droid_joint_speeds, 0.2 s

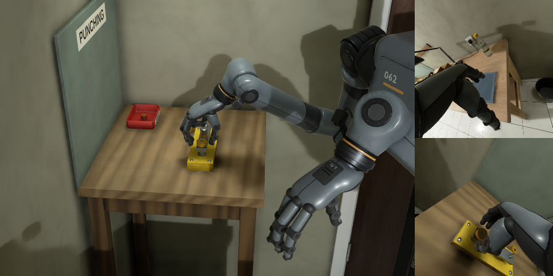R joints -18 17 22 135 13 -86 20, 381 -470 77, 1 0 -100, 85 -52 1, 41, tips 17 18 123, 26 76 125, 6 76 125, -13 40 66. L joints 41 62 -29 142 51 -101 69, 483 147 254, 0 0 -100, -100 0 0, 96, tips 17 13 122, 29 -106 123, 6 -107 125, -18 -107 121. Torso joints 676. Base. Camera 931 685 822, -38 -78 -50, -90 44 0

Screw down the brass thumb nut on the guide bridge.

[-0.16, 0.24, 0.34, -0.01, 1.06, 0.18, -0.93, 0.73, 0.003, 0.028, -0.005, -0.002, -0.010, -0.002, 0.000, -0.018, -0.005, 0.000, 0.000, 0.000, 0.00, 0.00, 0.00, 0.00, 0.00, 0.00, 0.00, 0.00, 0.000, 0.000, 0.000, 0.000, 0.000, 0.000, 0.000, 0.000, 0.000, 0.000, 0.000, 0.000, 0.000, 0.000, 0.000, 0.00]
